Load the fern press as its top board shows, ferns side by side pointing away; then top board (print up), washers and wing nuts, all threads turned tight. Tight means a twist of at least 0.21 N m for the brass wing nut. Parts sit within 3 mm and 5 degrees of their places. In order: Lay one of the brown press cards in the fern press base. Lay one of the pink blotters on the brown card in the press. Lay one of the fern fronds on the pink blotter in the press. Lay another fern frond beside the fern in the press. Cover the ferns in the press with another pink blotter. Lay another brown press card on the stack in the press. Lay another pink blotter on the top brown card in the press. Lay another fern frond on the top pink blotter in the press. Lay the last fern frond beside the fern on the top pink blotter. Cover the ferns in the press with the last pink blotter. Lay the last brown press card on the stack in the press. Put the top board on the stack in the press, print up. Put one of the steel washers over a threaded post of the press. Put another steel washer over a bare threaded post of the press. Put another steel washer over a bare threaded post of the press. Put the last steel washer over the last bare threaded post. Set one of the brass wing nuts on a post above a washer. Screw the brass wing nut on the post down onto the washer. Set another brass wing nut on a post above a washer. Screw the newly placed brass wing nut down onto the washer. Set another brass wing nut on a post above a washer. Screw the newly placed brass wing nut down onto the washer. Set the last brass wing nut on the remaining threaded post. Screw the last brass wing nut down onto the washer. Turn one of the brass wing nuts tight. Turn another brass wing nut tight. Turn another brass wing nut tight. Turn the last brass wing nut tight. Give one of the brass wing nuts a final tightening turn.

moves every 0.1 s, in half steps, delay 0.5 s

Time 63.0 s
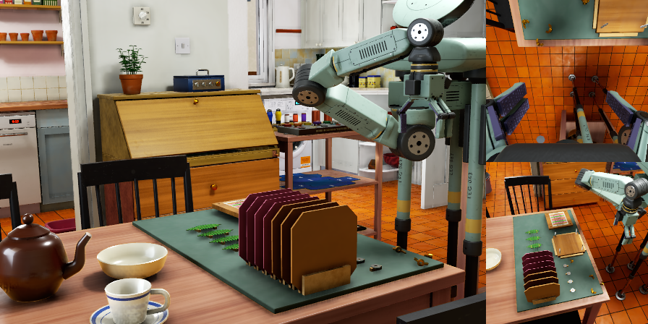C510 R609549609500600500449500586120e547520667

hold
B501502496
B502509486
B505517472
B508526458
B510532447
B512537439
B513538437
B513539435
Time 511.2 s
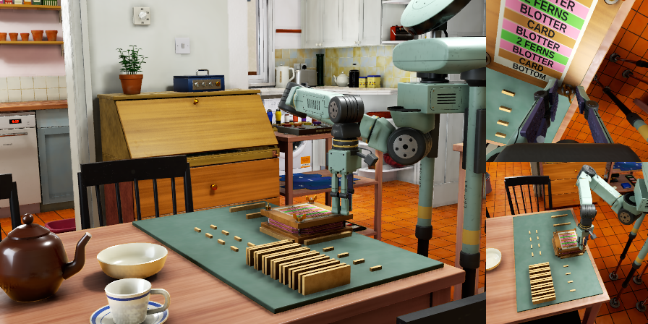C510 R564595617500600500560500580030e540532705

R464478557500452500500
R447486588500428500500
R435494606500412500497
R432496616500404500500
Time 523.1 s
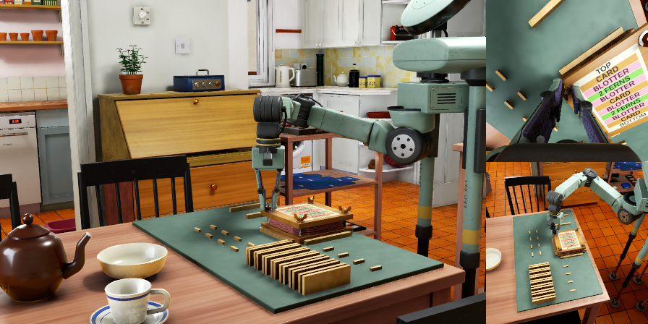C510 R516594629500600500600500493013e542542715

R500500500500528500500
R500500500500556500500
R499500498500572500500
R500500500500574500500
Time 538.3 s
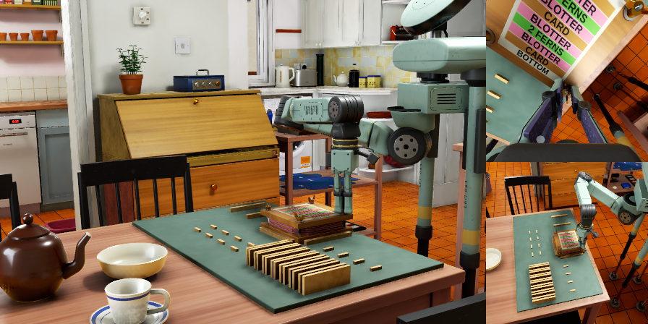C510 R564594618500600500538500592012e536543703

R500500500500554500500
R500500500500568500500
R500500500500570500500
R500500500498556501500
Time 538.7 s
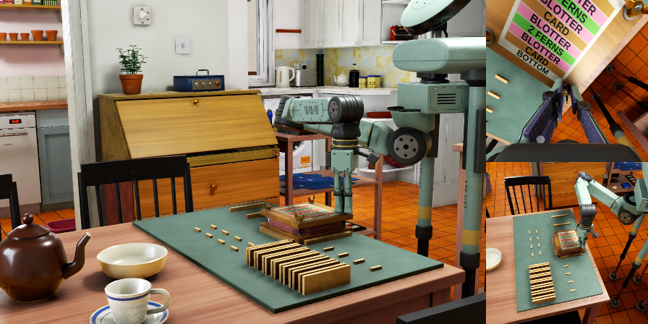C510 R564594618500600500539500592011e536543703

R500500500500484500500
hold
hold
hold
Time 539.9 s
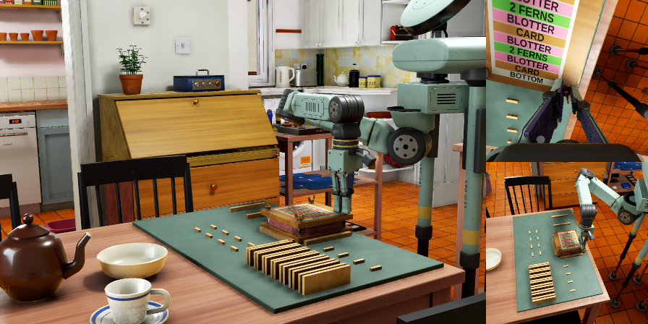C510 R564594618500600500576500565011e538537704

hold
hold
R500500500500498500512
hold
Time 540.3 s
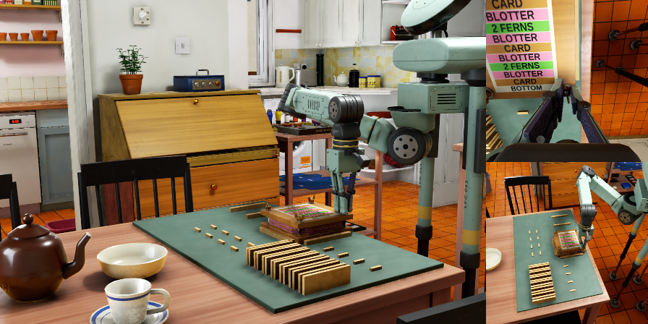C510 R564594618500600501585499553012e540533704

hold
hold
R500500500500498500514
R500500500498484501500
R500500500498470501500
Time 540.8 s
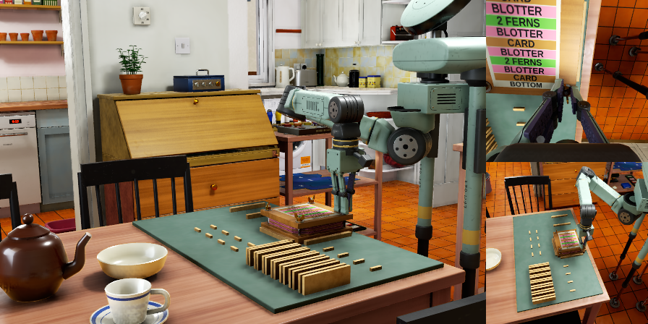C510 R564594618500600501583499555012e539535704

R500500500498474501500
R500500500500488500500
hold
hold
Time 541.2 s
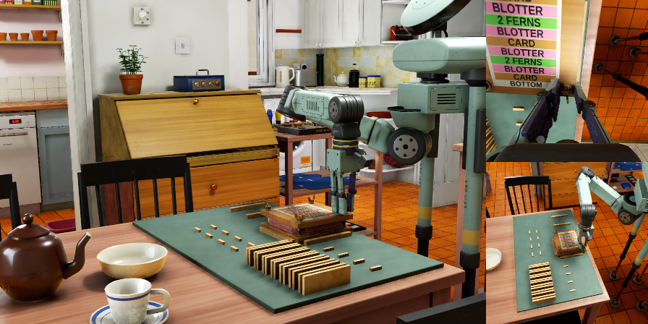C510 R564594617500600501583499556027e539535704

R500500500500500500483
hold
hold
hold
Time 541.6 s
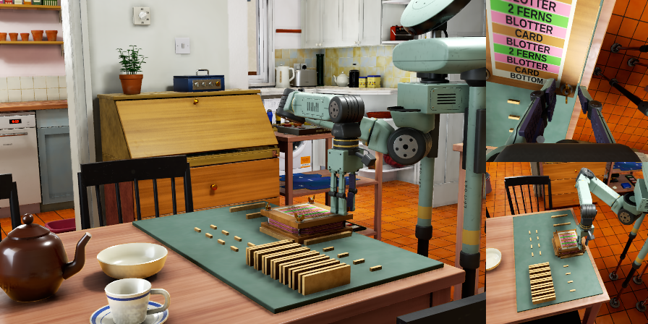C510 R564594618500600500573500568038e538537704

hold
hold
R500500500500504500479
R500500500500526500500
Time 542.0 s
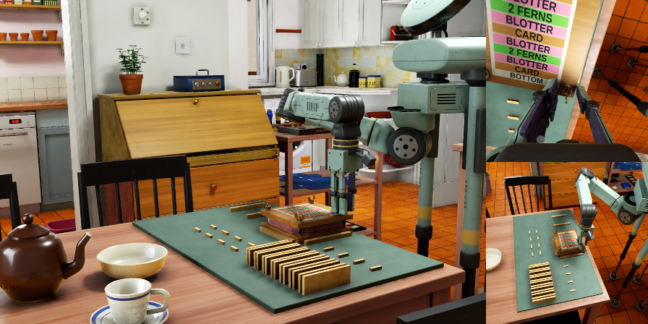C510 R564594618500600500573500568029e538537704

R500500500500552500500
R500500500500568500500
R500500500500574500500e507484503
R500500500500574500500e498504501
R500500500498572501500
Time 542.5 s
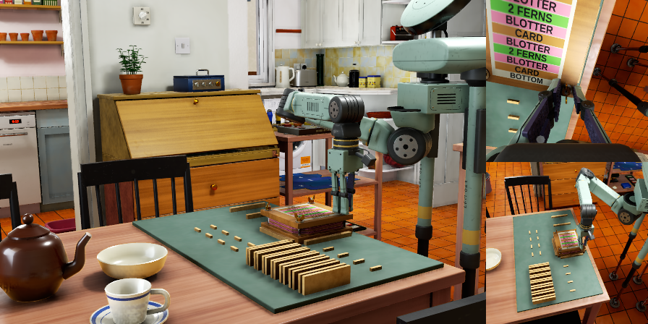C510 R564594618500600500574500567021e538537704

R500500500500492500500e500498500
hold
hold
hold
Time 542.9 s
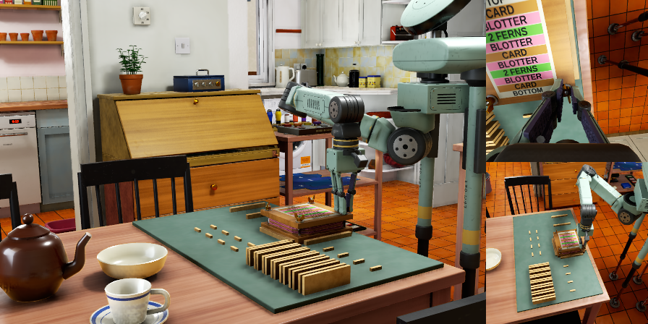C510 R564594617500600500595500531014e540532705

hold
R498500501500502503518
hold
hold
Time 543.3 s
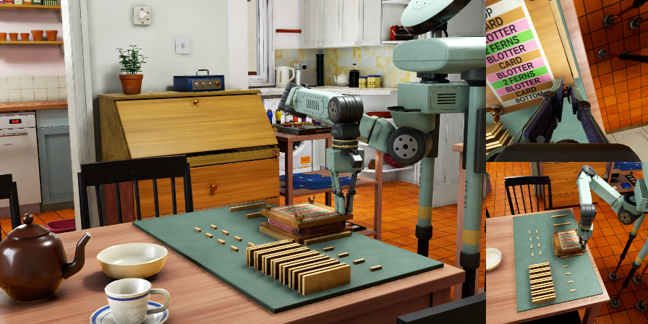C510 R564595617501600500597499524012e540533705

hold
hold
hold
hold
hold
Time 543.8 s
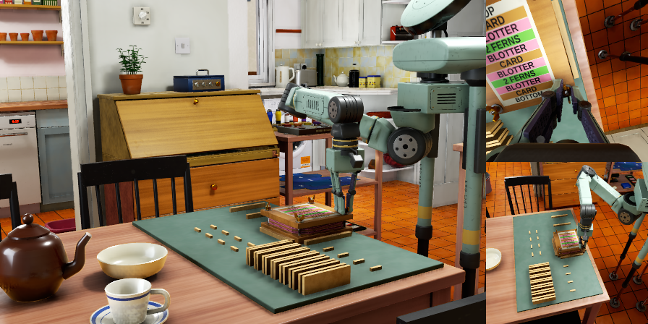C510 R564595618500600500597500524016e540533705

R500474500
R500448500
R503434500
R507434503500500500516
R513422508
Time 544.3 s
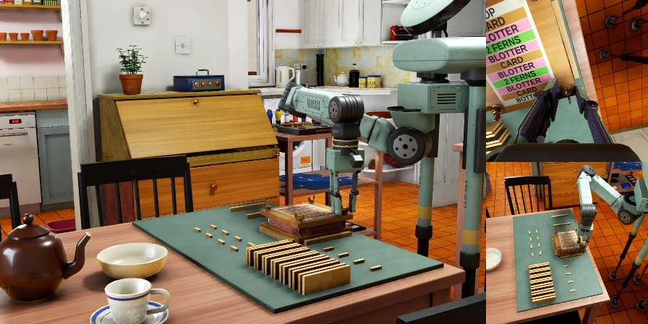C510 R564595618500600500597500523029e540533705

R522412514502500499530
R529408517
R529414517
R518444512
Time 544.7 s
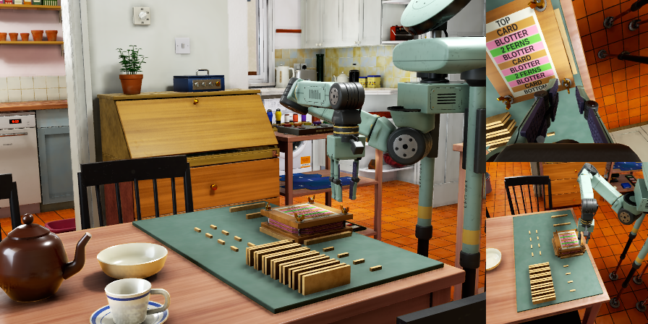C510 R564585618500600500597500523029e542529705

hold
hold
R499502498
hold
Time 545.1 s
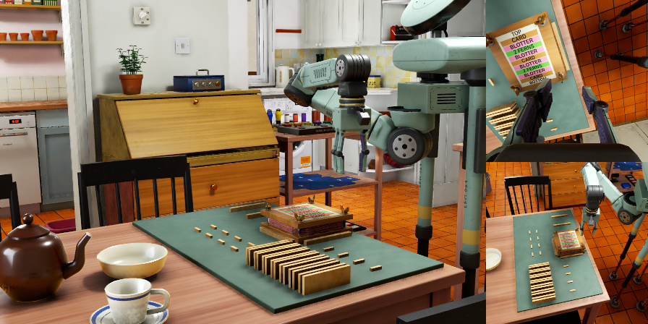C510 R568569620500600500597500523051e545523706

hold
R500500500
hold
hold
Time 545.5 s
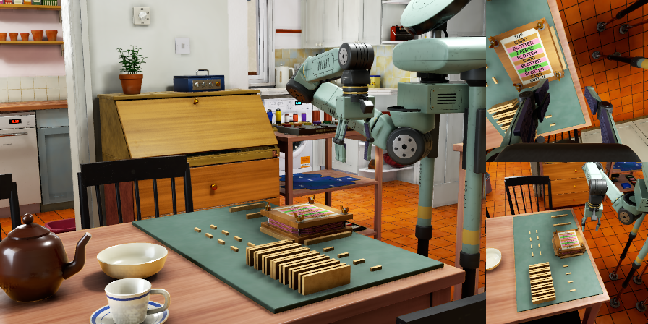C510 R570562622500600500597500523060e547520707

hold
hold
hold
hold
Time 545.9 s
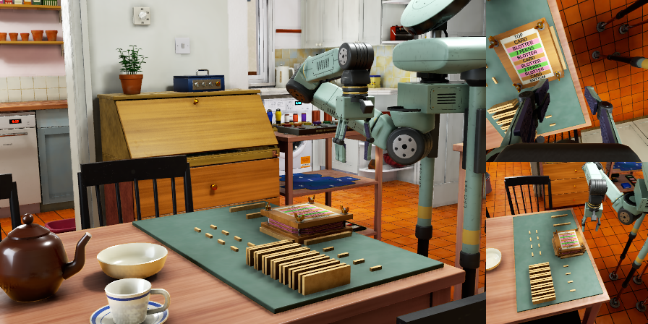C510 R570562621500600501597500523060e547520706

hold
hold
hold
hold
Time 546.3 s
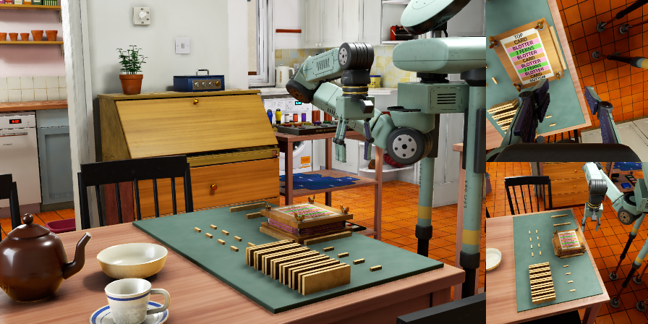C510 R570562621500600501597500523060e547520706

done
